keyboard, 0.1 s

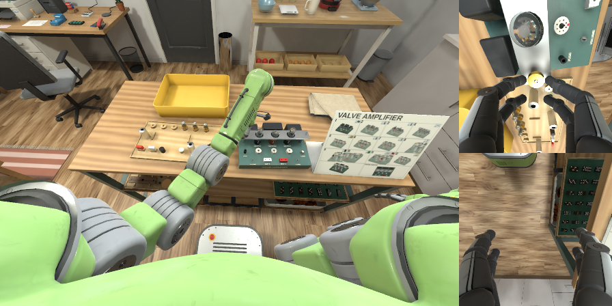R 599 603 92, 0 100 0, 1 0 100, 126, tips 18 -74 147, 18 74 147, -18 74 147, -18 -74 147. L 54 558 455, -17 98 3, -18 0 -98, 29, tips 19 23 147, 18 -23 146, -18 -23 146, -18 22 146. Base. Camera 1471, 0 86 52, 100 0 0

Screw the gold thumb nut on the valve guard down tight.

L> x9
